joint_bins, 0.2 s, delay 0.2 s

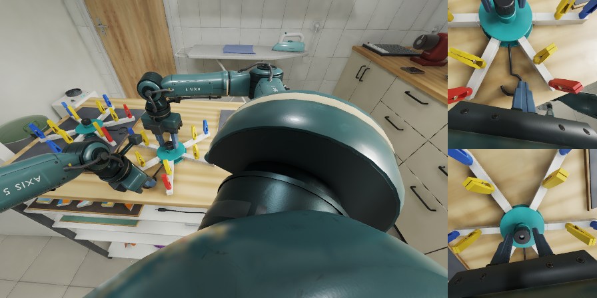R joints 66 72 -69 104 -98 89 106, 426 -383 54, 1 0 -100, -97 -25 -1, 42. L joints 98 -21 -120 64 -55 44 149, 393 -243 21, -7 -39 -92, -98 19 -1, 0. Torso joints 408. Base. Head -65 45. Camera 64 -73 459, 30 -64 -70, -90 -43 0

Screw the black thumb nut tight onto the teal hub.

127 128 129 127 129 127 41 97 128 128 128 128 128 128 128 0 128 128 128 128 128 128
